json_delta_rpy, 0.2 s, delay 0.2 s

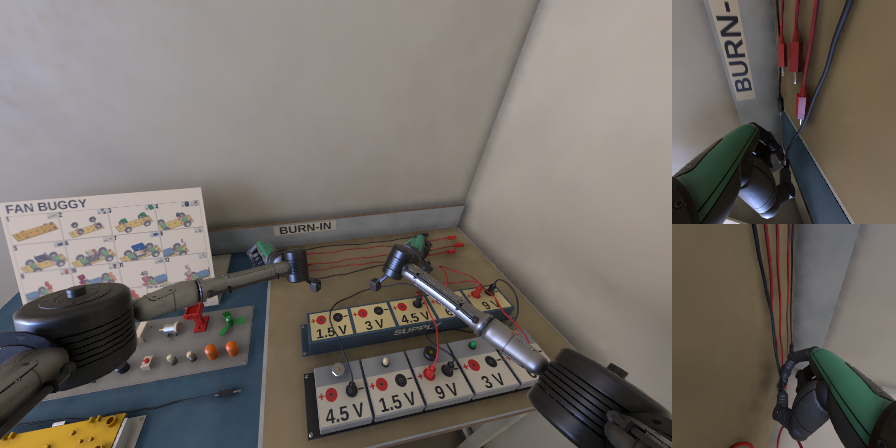R 638 -275 26, 9 -80 -59, 99 11 0, 1, tips 18 35 107, 24 56 108, 7 46 62, -10 43 55, -22 42 50. L 604 244 26, -5 81 -58, -100 -6 0, 2, tips 17 -34 107, 18 -56 109, 7 -45 63, -10 -43 56, -22 -42 51. Base. Head 0 31. Camera 133 0 541, 80 0 -59, 0 -100 0

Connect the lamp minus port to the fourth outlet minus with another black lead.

{"right": {"position": {"x": 0.4, "y": 0.2, "z": 0.4}, "grip": 0.00}, "left": {"position": {"x": 0.0, "y": -0.1, "z": 0.4}, "grip": 0.00}}
